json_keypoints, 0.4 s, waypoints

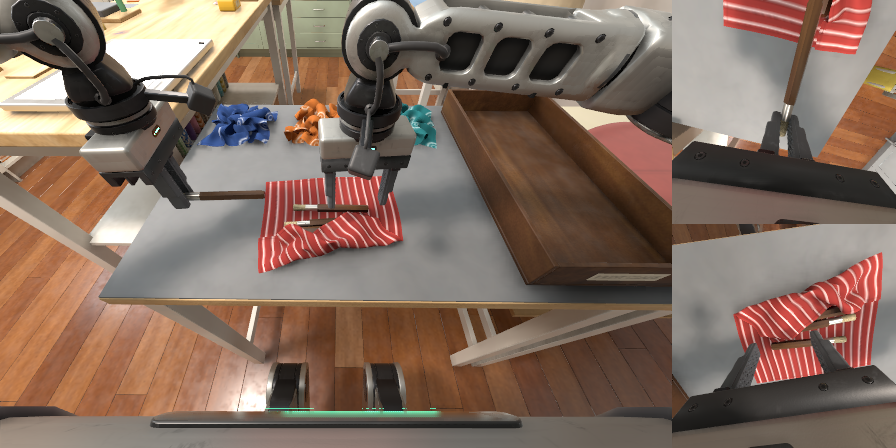R 376 -33 72, 0 2 -100, -10 99 2, 71. L 368 234 84, 0 0 -100, -100 -7 0, 11. Base. Head 0 53. Camera 114 0 348, 61 0 -80, 0 -100 0
{"right": {"points": [376.5, -35.2, 192.4, 381.2, -78.1, 71.5, 371.7, 12.3, 73.3]}, "left": {"points": [367.8, 233.7, 204.5, 352.1, 232.5, 84.5, 383.4, 234.8, 84.5]}, "base": [0.0, 0.0, 0.000], "head": [0.001, 0.920]}

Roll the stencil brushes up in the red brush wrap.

{"right": {"points": [366.1, -47.7, 163.3, 372.6, -90.8, 40.5, 359.5, 9.7, 46.6]}, "left": {"points": [367.2, 233.4, 204.9, 353.3, 232.3, 84.9, 381.2, 234.5, 84.9]}}
